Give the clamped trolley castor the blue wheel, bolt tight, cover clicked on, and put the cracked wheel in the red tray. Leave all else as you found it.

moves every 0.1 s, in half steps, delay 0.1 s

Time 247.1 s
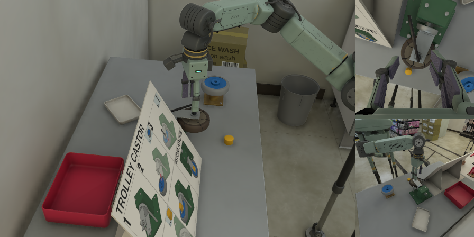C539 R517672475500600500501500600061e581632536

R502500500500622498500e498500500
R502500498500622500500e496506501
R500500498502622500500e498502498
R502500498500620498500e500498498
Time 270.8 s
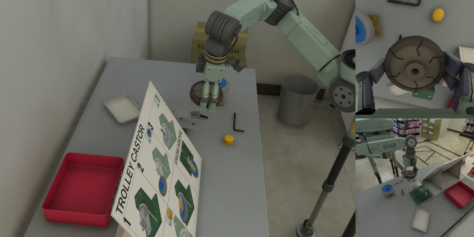C539 R520677485492598515500516401099e576632549

B562517499
R500500500 B564518500
B563518500
B561517500
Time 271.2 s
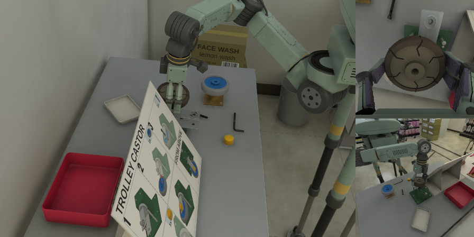C539 R492677483492598515500516401099e549632546

B554515499
B547513499
B536510500
B525507500
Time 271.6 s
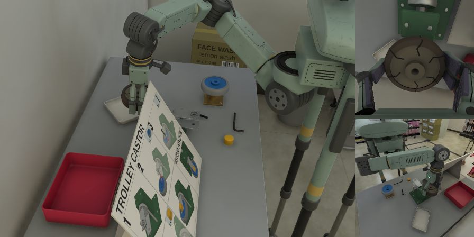C539 R473677481492598516500516401099e528632544

B512503500
hold
hold
hold
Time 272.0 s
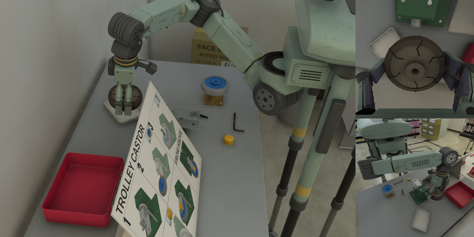C539 R468677481492598516500516401099e525632544

hold
hold
R492502481500496500500
R479506460496490499500
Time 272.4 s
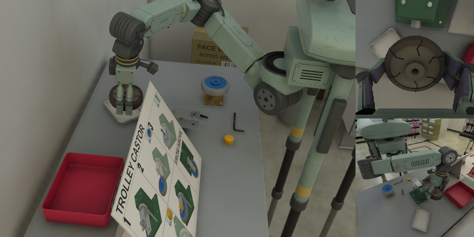C539 R468677479492598515500515401099e524632543

R459510433485476496500
R443512413473464493500
R436518395467458494500
R438526381465456496500
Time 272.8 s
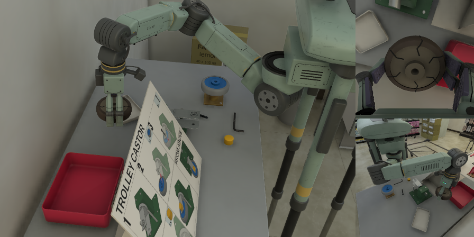C539 R457680462495600498523499403099e512640534

R448530374476460499500
R458530372492464501500
R468532375508468501500
R476536388518474500500
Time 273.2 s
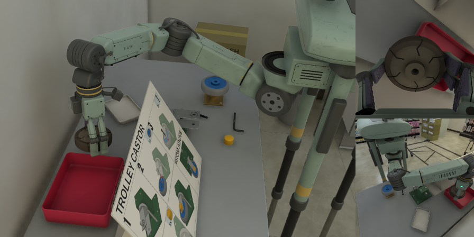C539 R448688433500600492550493414099e500647514

R486538421518480500500
R495534458512488500500
R498520488504494501500
hold
